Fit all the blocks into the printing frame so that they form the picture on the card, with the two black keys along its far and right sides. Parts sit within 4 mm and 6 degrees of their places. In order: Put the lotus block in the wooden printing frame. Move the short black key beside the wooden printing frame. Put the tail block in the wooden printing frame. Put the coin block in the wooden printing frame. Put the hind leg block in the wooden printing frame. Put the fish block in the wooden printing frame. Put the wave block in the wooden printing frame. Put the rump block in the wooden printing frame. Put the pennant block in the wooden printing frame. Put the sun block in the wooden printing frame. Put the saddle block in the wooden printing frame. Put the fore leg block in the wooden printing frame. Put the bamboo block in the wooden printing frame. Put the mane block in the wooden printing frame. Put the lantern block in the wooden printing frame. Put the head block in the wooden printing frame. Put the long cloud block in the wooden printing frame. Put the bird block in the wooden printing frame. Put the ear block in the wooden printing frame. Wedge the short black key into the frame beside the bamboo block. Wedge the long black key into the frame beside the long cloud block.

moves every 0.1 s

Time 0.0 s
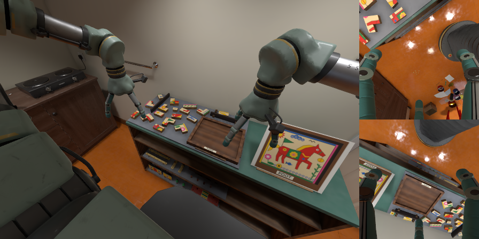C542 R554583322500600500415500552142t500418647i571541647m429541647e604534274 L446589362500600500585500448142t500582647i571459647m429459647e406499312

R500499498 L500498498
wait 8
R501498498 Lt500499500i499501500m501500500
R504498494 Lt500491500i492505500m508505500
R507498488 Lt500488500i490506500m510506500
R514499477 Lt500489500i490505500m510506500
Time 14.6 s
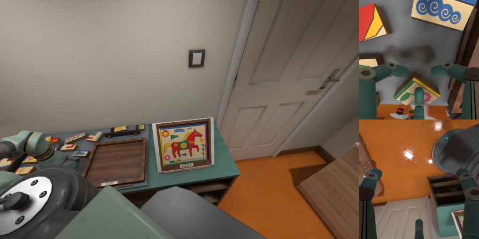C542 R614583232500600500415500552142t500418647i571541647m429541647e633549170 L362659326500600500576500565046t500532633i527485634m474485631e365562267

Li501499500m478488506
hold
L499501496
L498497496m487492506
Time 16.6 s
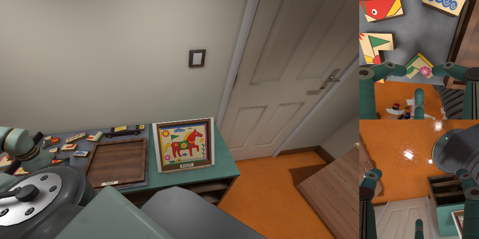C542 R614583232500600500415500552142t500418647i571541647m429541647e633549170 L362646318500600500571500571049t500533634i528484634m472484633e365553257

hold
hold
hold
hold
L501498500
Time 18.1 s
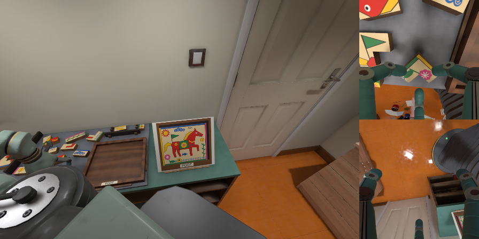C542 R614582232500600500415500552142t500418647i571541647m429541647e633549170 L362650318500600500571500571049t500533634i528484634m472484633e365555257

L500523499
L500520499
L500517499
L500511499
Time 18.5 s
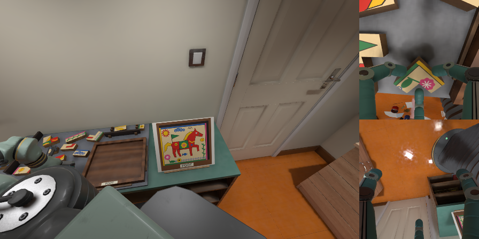C542 R614582232500600500415500552142t500418647i571541647m429541647e633549170 L362658318500600500571500571049t500533634i528484634m472484633e365559259

L500507499
L500503499
hold
hold
Lt500497499i497502499m504502499
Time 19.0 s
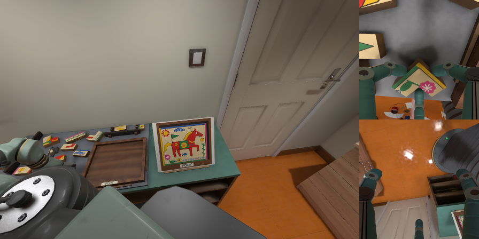C542 R614582232500600500415500552142t500418647i571541647m429541647e633549170 L362659318500600501571500571049t500533634i528484634m472484633e365561260

Lt500489499i490506499m510506499
hold
Lt500502500i500500499m501501499
Lt500501498i498501496m504503496
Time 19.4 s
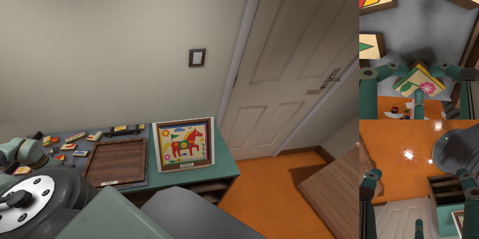C542 R614582232500600500415500552142t500418647i571541647m429541647e633549170 L362659318500600501571500571041t500529634i525486635m475486634e365560260

Lt500498497i495503495m507504495
Li495502497m506503497
Lm506503497
Li495502498m507503497
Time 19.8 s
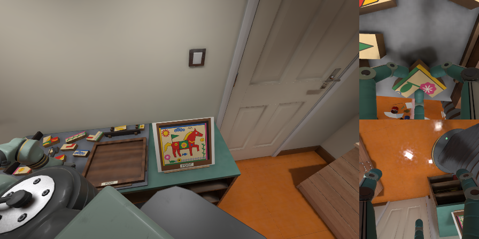C542 R614582232500600500415500552142t500418647i571541647m429541647e633549170 L362659318500600500571500571041t500530633i525486632m476486632e365561260

hold
hold
L500496499
L500492499m507504497e500498498
L500484499e500494495
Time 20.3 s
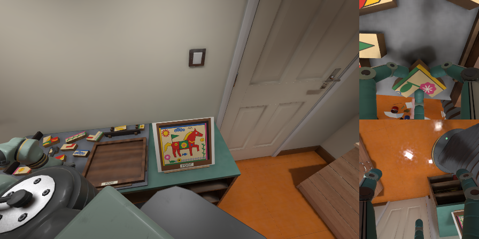C542 R614582232500600500415500552142t500418647i571541647m429541647e633549170 L362658318500600500571500571041t500530633i525487632m476486632e365560260

L500477499500499500500i495501498e500490493
L502473499500495500500e500488491
L505473499500490500500
L511478499500479500500m507504496
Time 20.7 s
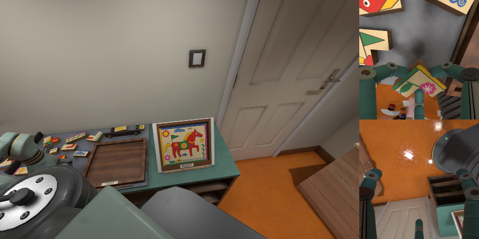C542 R614583232500600500415500552142t500418647i571541647m429541647e633549170 L363651318500600501565500576041t500530633i525486632m476486633e365558257

L516484498500469499500
L521491498500458499500e501508492
L524496498500452499500e501514492
L526498498500448500500e501517492
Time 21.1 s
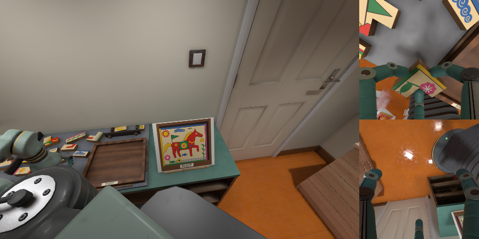C542 R614583232500600500415500552142t500418647i571541647m429541647e633549170 L370648318500600501522499598041t500530633i525486632m476486633e365559254

L527499498499447500500e501517494
L527499498499446500500e502522496
L527498498500446500500
L527499498500446500500
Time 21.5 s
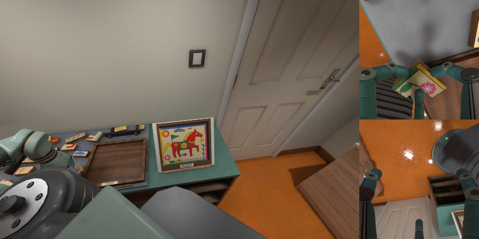C542 R614583232500600500415500552142t500418647i571541647m429541647e633549170 L380648317500600500459500591041t500530633i525486632m476486632e366566252

L527499498500446499500e504525497
L527499498500447499500e504526496
L526499498500447499500e504522500
L524499498500451500500e502513503
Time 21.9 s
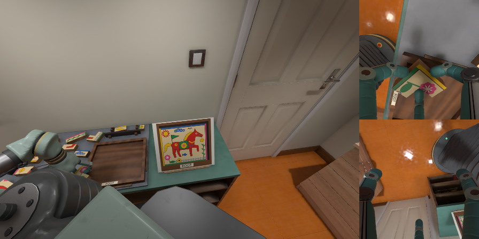C542 R614583232500600500415500552142t500418647i571541647m429541647e633549170 L389648317500600501413500549041t500530633i525486632m476486632e367574251

L521498498500457500500e500502507
L516499498500468500500e499499505
L511499498499478499500
L505499499500488499500
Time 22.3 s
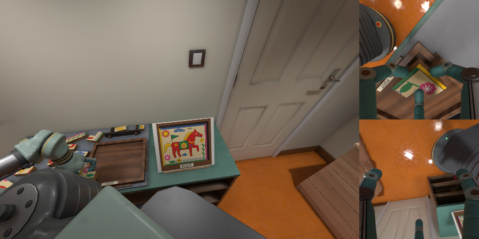C542 R614583232500600500415500552142t500418647i571541647m429541647e633549170 L394648316500600500401500514041t500530633i525486632m476486632e367575253

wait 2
L500499499500500500500
hold
Lt500496498i496501499m507505496
hold
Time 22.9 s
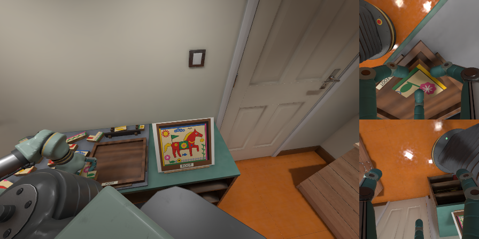C542 R614583232500600500415500552142t500418647i571541647m429541647e633549170 L395648316501600500401500511041t500530633i525486632m476486632e367575253

L499500500
L498503500
L498508500500500501500
L498512500e500501504
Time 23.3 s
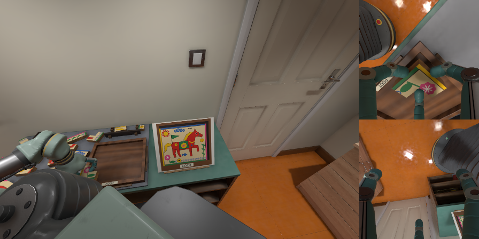C542 R614583232500600500415500552142t500418647i571541647m429541647e633549170 L394650317500600500401500511041t500530632i525486632m476486632e367576253

L499515500e499499506
L499515500e499499505
L500514499e500501504
L499512499
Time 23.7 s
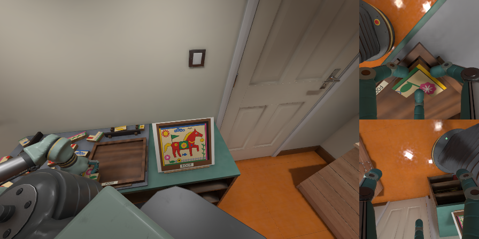C542 R614583232500600500415500552142t500418647i571541647m429541647e633550170 L394655317500600500401500511041t500530632i525486632m476486632e367576255

L499509498
L498506497
L498503496
hold
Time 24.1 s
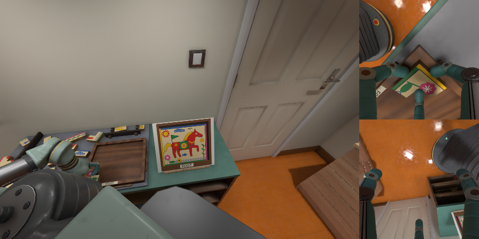C542 R614583232500600500415500552142t500418647i571541647m429541647e633549170 L394658316500600500401500511041t500530632i525486632m476486632e368577255

L498500497
L499499498
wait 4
L500499498
Lt500497499i497501500m505504497
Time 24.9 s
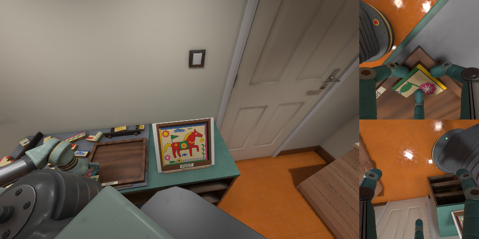C542 R614583232500600500415500552142t500418647i571541647m429541647e633549170 L393658316500600500401500511041t500529632i525486632m476486633e368577254

Lt500499500i499500500m502502499
Lt500501500i501500500m499500500
Lt500502500i502499500m498499500
Lt500504501i503498501m497498500
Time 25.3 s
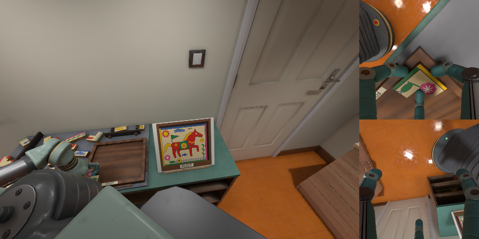C542 R614583232500600500415500552142t500418647i571541647m429541647e633549170 L393658316500600500401500511045t500531633i526486633m473486633e368577254

Lt500503501
hold
L500496499
L500492500500501499500
L501485505500503499500m500499501
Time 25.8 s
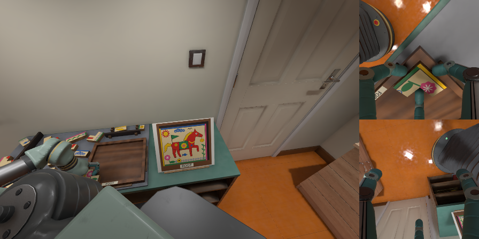C542 R614583232500600500415500552142t500418647i571541647m429541647e633549170 L393657316500600500401500511049t500534634i528484633m472484633e367576254

L503479513500507500500t500499500
L506475528500514500500
L509475541500521500500e497485546
L512479556500528500500e500487560
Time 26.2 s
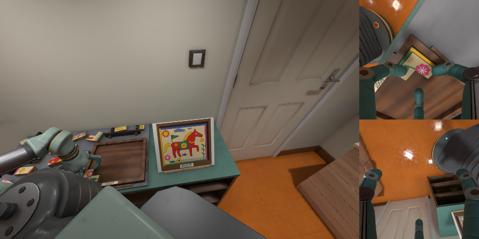C542 R614583232500600500415500552142t500418647i571541647m429541647e633549170 L395650324500600500403500525049t500533634i528484633m472483634e366571263

L514485564500533500500t500496499i496502499m503502499
L515491569500536500500t500498499i498501499m502502499
L515496570500536500500t500497499i495502498m505503498
L516498570501536500500t500502500i499500499m501501499
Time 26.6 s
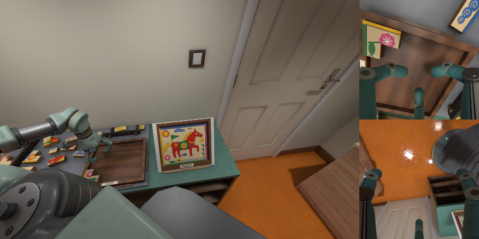C542 R614583232500600500415500552142t500418647i571541647m429541647e633549170 L400646346500600499421501562043t500530633i526485632m474485633e369566287

L516499569501536500500t500499500i496502499m503502499
L516498569501536500500i500500501m501500501
L515498568501535500500t500500501i499501500m502501500
L514498564501533500500t500498500i501500501m500500501
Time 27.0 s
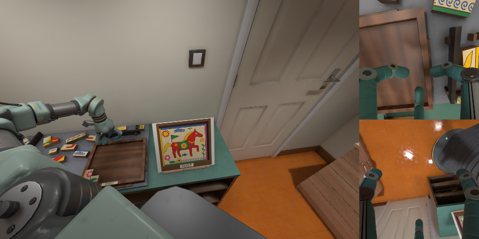C542 R614583232500600500415500552142t500418647i571541647m429541647e633549170 L406646371500600499454501589040t500530633i524486632m476486633e379560311

L513498556501529500500
L510498541501522500500
L507498527501515500500
L503498513
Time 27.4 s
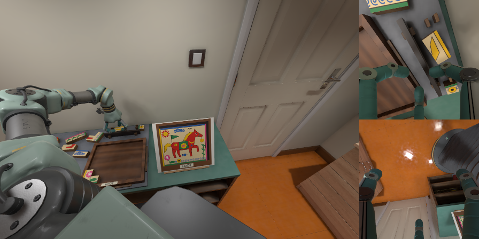C542 R613583232500600500415500552142t500418647i571541647m429541647e633549169 L409646387500600499482501598039t500528633i524486633m476486633e390558325

hold
hold
hold
hold
L500502499
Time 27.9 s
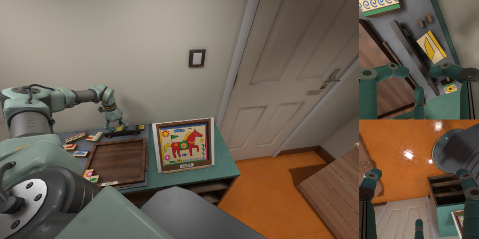C542 R613583232500600500415500552142t500418647i571541647m429541647e633549169 L410646389500600500484500599039t500528633i524486633m476486633e392558327

L501506498
L502512498500501500500
L503517497
L502519498
